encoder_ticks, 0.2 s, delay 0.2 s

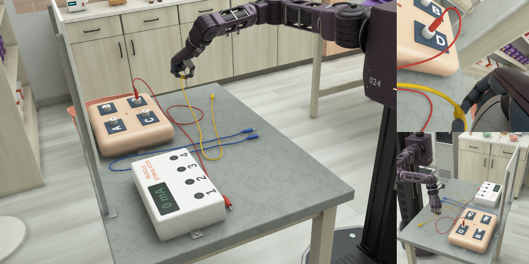R joints 82 93 -83 99 54 -72 57, 404 -557 112, -8 -10 -99, 68 -74 2, 3, tips 15 26 91, 16 46 92, 5 38 53, -8 35 47, -18 35 43. Torso joints 585. Base. Camera 879 560 582, -36 -79 -49, -89 46 -9
2976,3108,1099,3174,2666,1231,2699,3,15,26,91,16,46,92,5,38,53,-8,35,47,-18,35,43,585,0,0,2048

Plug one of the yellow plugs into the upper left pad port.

2982,3066,1117,3141,2683,1276,2873,0,15,32,88,17,38,88,5,38,53,-9,36,47,-18,35,43,585,0,0,2048
